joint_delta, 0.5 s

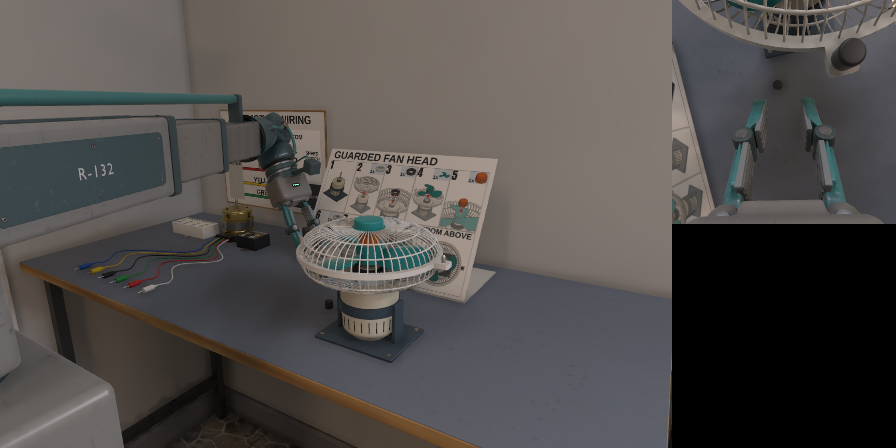R joints -20 88 119 119 -26 -103 117, 686 124 129, -9 -48 -87, -98 18 0, 30. Torso joints 678. Base. Camera 0 -428 412, 79 56 -27, 57 -82 -2

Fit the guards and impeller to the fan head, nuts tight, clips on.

R531443498498535585500500 B500500500
